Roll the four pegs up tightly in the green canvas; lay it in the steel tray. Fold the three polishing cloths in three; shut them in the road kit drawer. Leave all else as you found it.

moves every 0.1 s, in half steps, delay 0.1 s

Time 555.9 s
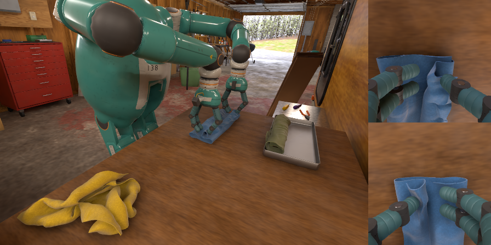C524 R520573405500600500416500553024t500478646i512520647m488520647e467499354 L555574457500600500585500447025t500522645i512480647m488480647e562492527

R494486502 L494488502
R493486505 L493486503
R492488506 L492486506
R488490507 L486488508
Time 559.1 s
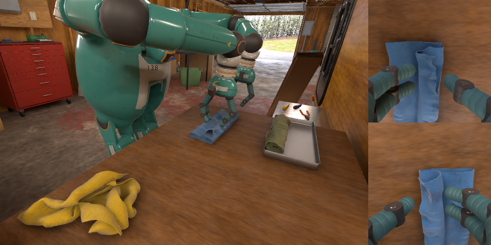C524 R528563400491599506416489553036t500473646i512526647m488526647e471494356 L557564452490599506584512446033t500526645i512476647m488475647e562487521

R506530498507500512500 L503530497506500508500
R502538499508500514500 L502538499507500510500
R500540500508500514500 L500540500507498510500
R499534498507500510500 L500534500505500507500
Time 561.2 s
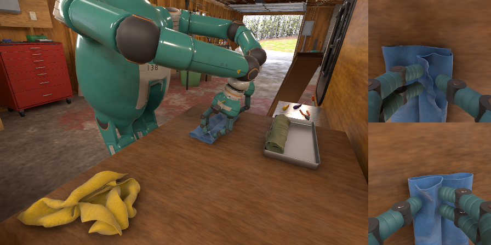C524 R525574402471594518421466550016t500484645i512517646m488517647e475503362 L554574454480597514582524448014t500516645i512485646m488485646e562495516

R491494504t500521489i500482492m500482492 L493496505t500496500i500505500m500504500
R493494503i500485494m500486494 Lt500496500i500505500m500505500
R497494503 L498498501t500495500i500505500m500505500
R499496503t500516491m500486493 Li500505500m500505500
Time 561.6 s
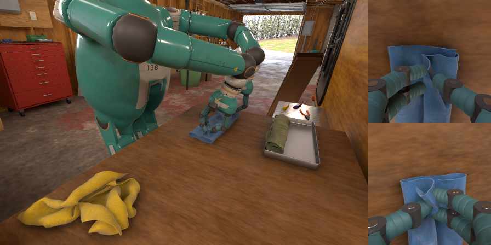C524 R523572403471594518421466550000t500496640i512507643m488507643e474503361 L553574454480597513582524448005t500512645i512490647m488489646e562494517

R498498501i500484493m500485493 Lt500496500i500505500m500505500
R498498501 Lt500496500i500506500m500505500
Rt500517490 Lt500496500i500506500m500505500
Ri500484492m500485492 Lt500495500m500505500
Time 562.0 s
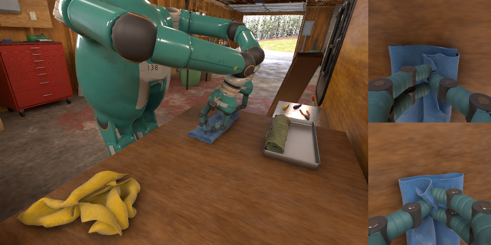C524 R523572404471594518421466550000t500496641i512507644m488506644e474502361 L553573454480597513582524448000t500507645i512495647m488495647e562494517

Rt500518490m500484492 Li500502499m500503499
Lt500487493i500511494m500510495
Lt500477486i500520489m500519490
R498498501i500483492 L498498501t500472481i500525486m500523487
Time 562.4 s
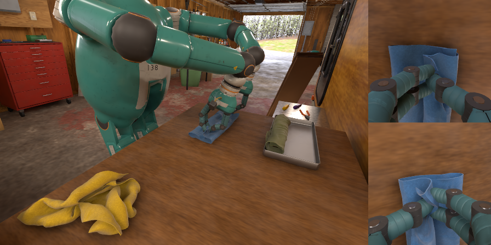C524 R523572404471594518421466550000t500496641i512507644m488506644e474502361 L553573454480597513582524448000t500503645i512498647m488498646e562494517

R494494502498500496500t500518489 L497494503497500497500m500522487
R493490503497500493500 L497490503496500495500t500475483
R491486504493500490500m500483492 L495488504495500493500t500478484i500518488
R489486505494500492500 L495490504497500493500i500518489
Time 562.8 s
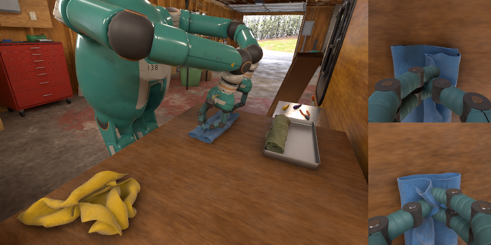C524 R522571404474595517420469551000t500496641i512507645m488506644e473501359 L553572455481598512582522448000t500499643i512504645m488502645e562493519

R491488504495500493500 L495490504498500494500m500518489
R495492504498500494500t500519489i500482491 Lt500478485
Rm500483491
hold
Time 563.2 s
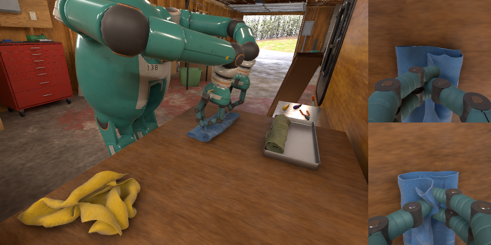C524 R520568405479597513418475552000t500496641i512507645m488506645e471499357 L552570455485598510583518447000t500499643i512504645m488504644e562492521

L500500500
Rt500519488
L500498500t500482488i500515491m500513492
L500498500499500498500t500496496i500501497m500500498
L502498499498500496500t500513502i500485501m500485502
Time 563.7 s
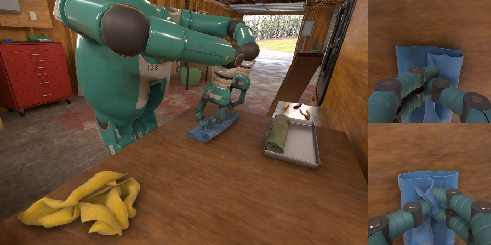C524 R520568405479597513418475552000t500496642i512507645m488506645e471499357 L552570455485598510583518447000t500499643i512503645m488504644e562492521

L502496499496500495500t500519502i500484501m500480502
L500496500496500495500t500518504i500483503m500482503
L500496500496500495500t500517505
L500498500498500494500
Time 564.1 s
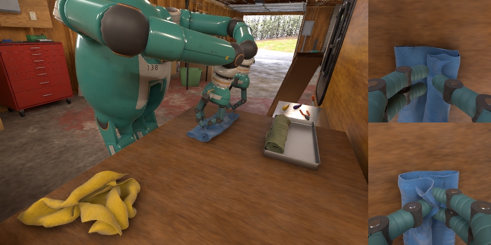C524 R520568405479597513418475552000t500496642i512507645m488506645e471499357 L552569455489599507584513447010t500514645i512488646m488487646e562491522

L500500500498500494500
L500508500498500494500
L498518501496500495500i500499500e501500502
L497522499496500495500
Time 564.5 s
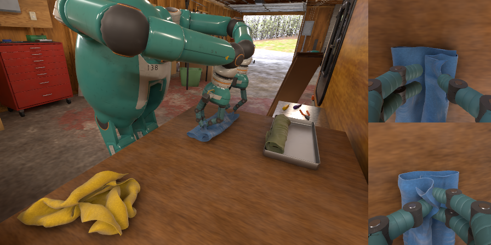C524 R520568405479597513418475552000t500496642i512507645m488506645e471499357 L552570455493600505584509447017t500518645i512484647m488483647e562491523

L500518500
L500514500498500496500
L500508500
hold
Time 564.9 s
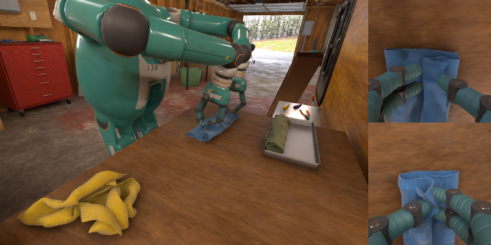C524 R520568405479597513418475552000t500496642i512507645m488506645e471499357 L552574455496600503584505447018t500518645i512483647m488483647e562492523

hold
Lt500495500i500506500m500505500
hold
Lt500495500i500506500m500505500
Lt500495500i500506500m500505500
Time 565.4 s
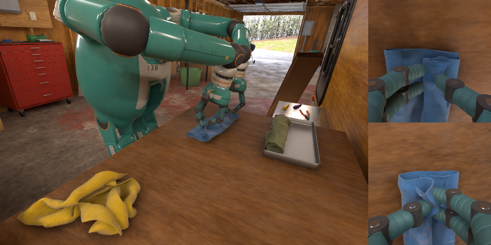C524 R520568405479597513418475552000t500496642i512507645m488506645e471499357 L552574455496600503584505447009t500514645i512488647m488487647e562492523

Lt500495500i500506500m500505500
Lt500495500i500506500m500505500
Lt500495500i500506500m500506500
Lt500496498i500504498m500504498
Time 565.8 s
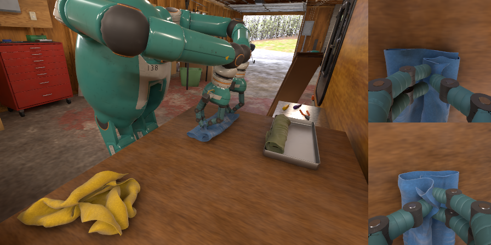C524 R520568405479597513418475552000t500496642i512507645m488506645e471499357 L552574455496600503584505447000t500508645i512494647m488492647e562492523

Lt500487494i500511495m500510495
Lt500479487i500517490m500517491
Lt500477486i500518490m500518491
Lt500485491i500513493m500512494
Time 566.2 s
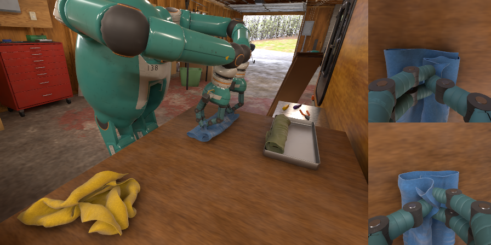C524 R520568405479597513418475552000t500496642i512507645m488506645e471499357 L552574455496600503584505447000t500502643i512499645m488498645e562492523

Lt500492496i500507497m500506498
L500496500t500495496i500505497m500504498
L500490500501500502500t500502499i500497499m500497500
L502484499502500504500t500510501i500489501m500490501
L504480498502500504500t500513502i500487502m500487502
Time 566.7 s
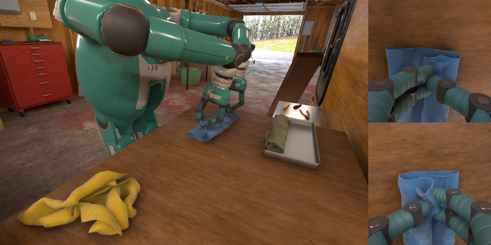C524 R520568405479597513418475552000t500496642i512507645m488506645e471499357 L552573455495600503584506446000t500505643i512497645m488496645e562491523

L503480497502500506500m500490502
L503484497504500505500t500505501
L507490495504500505500t500508500i500492500m500492500
L507494495505500507500t500511501i500489500m500489500
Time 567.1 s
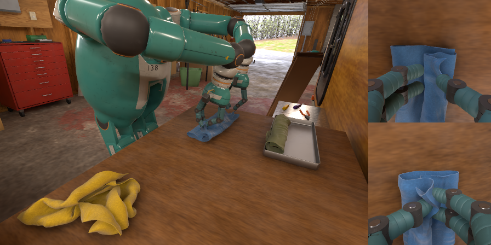C524 R520568405479597513418475552000t500496642i512507645m488506645e471499357 L552569455492600505584510447013t500516645i512485647m488486647e562489522

L508496494506500508500
L512498493506500508500t500505500i500495500
L514498492506500508500t500501500
L512498493506500508500
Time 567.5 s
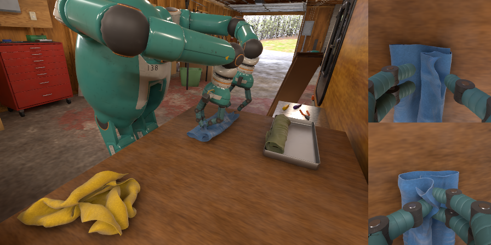C524 R520568405479597513418475552000t500496642i512507645m488506645e471499357 L555568453486598510583517447034t500526646i512475647m488475647e562490519

L510500493504500509500
L508500494503500507500
L505500496
hold
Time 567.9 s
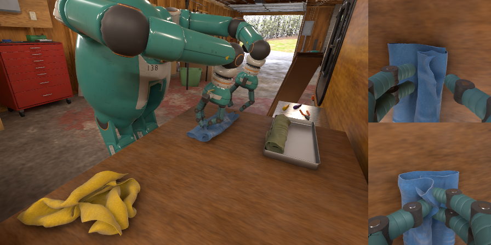C524 R520568405479597513418475552000t500496642i512507645m488506645e471499357 L557568452480597513582524448034t500526646i512475647m488475647e562491516

hold
hold
L500508500
L499516498
L497522497
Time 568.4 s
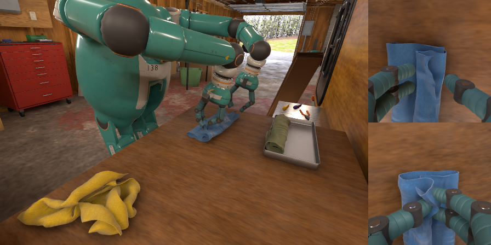C524 R520568405479597513418475552000t500496642i512507645m488506645e471499357 L557569452480597513582524448034t500526646i512475647m488475647e562491516

L494522496
L493520499
L494514501
L491508504
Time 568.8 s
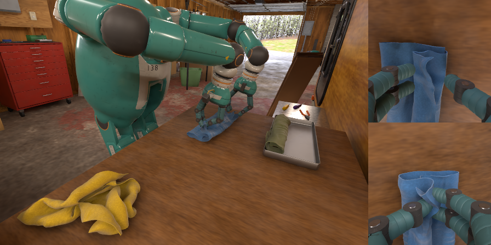C524 R520568405479597513418475552000t500496642i512507645m488506645e471499357 L556573451480597513582524448034t500526646i512475647m488475647e562494514

L487506505
L484504509
L481502512
L479500513
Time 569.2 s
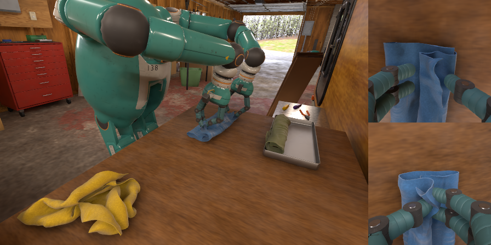C524 R520568405479597513418475552000t500496642i512507645m488506645e471499357 L553574453480597513582524448034t500526646i512475647m488475647e562495516

L481500512
L485500511
L487500510
hold
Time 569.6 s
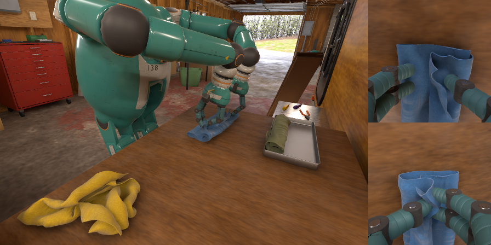C524 R520568405479597513418475552000t500496642i512507645m488506645e471499357 L549574455480597513582524448034t500526646i512475647m488475647e562494518

L498500501
hold
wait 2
R494500502497500499500 L494500502
R489502505496500495500 L492500506
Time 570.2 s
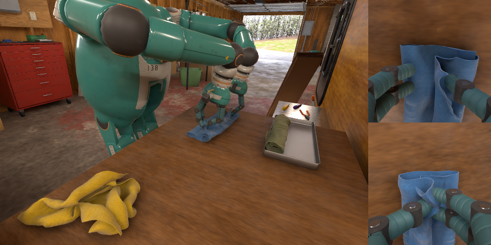C524 R520568405479597513418475552000t500496642i512507645m488506645e471499357 L548574456480597513582524448034t500526646i512475647m488475647e562494519

R487504505497500493500 L489500509
R484504509497500493500 L486500508499500498500
R484504509495500493500 L486500508
R486504508495500493500 L488498507499500498500
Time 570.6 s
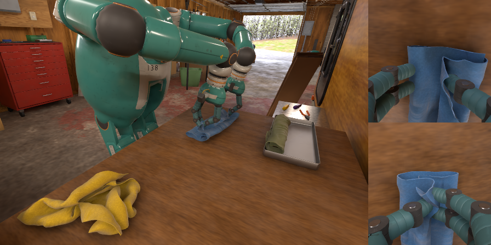C524 R518569406484598511417481552000t500496642i512507645m488506645e469499355 L546574457481597513582523448034t500526646i512475647m488475647e562494520

R488506507497500493500 L490498507
R486508508497500493500 L490500507499500498500
R486508508495500493500e497494497 L492500506
R488508507495500493500 L490498507499500498500
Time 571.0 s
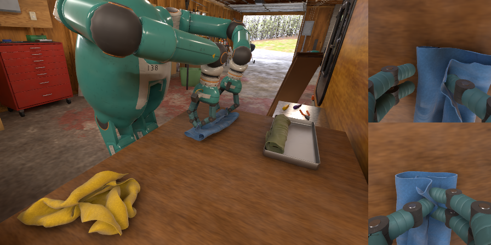C524 R515570408489599507416487553000t500496642i512507645m488506645e467499354 L543574459482598512582522448034t500526646i512475647m488475647e562494522

R490510507494500492500 L489498509498500496500
R487512505493500490500 L487500510498500496500
R490510507493500490500 L488498507497500497500
R492508506494500492500 L489498505497500497500
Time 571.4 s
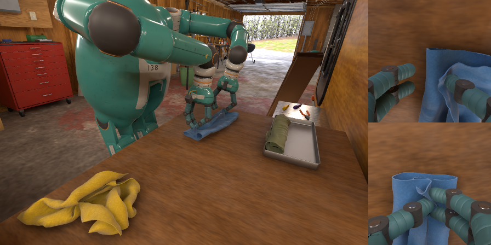C524 R512572409496600503415495553000t500496642i512507645m488506645e466499353 L541574460484598511583519447034t500526646i512475647m488475647e562493524

R495506504 L493500505
R498502501
L500500500
hold
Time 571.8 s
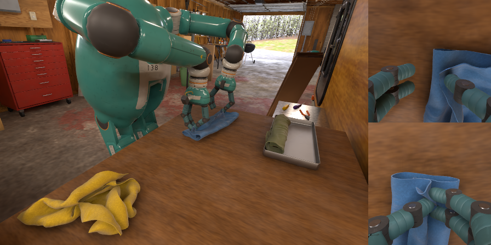C524 R511574410499600500415499553000t500497641i512507645m488506645e466499353 L539574461486598509583517447034t500526646i512475647m488475647e562493525

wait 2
R496500502501500502500t500517490i500484492m500485492
R493498505502500504500t500506497i500492497m500493497
R492498506504500505500t500494503i500503501m500503501
R490498507505500507500t500488504i500507502m500508502
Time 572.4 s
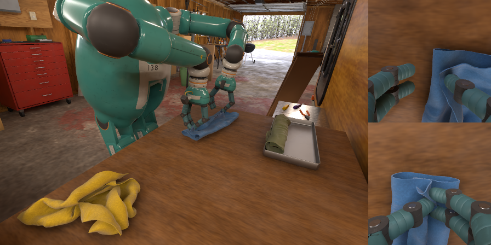C524 R511573410498600501415498553000t500496642i512507645m488506645e466499353 L539574461485598509583517447034t500526646i512475647m488475647e562493525

R492500506505500507500t500481504i500513502m500514502
R493500505505500507500t500486502i500511501m500512501
R493500505502500506500t500494500i500506500m500506500
R493500505502500506500t500498500i500503500m500503500
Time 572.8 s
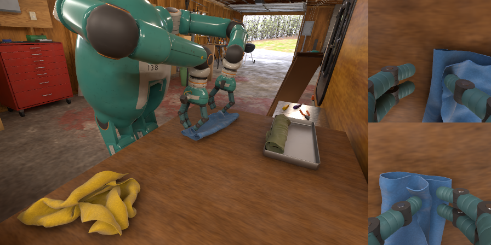C524 R509573412493600504416492553021t500480646i512518647m488518647e465500353 L539574461485598509583517447034t500526646i512475647m488475647e562493525

R492500506504500505500t500498500i500503500m500503500
R492500506504500505500
R492500506
R492502508502500504500
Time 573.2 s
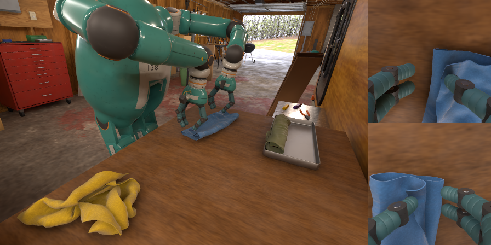C524 R507573413490599507416488553027t500477646i512521647m488521647e465500353 L539574461485598509583517447034t500526646i512475647m488475647e562493525

R493502509502500506500
R494502511502500506500
R497500512502500504500
R498500512502500504500
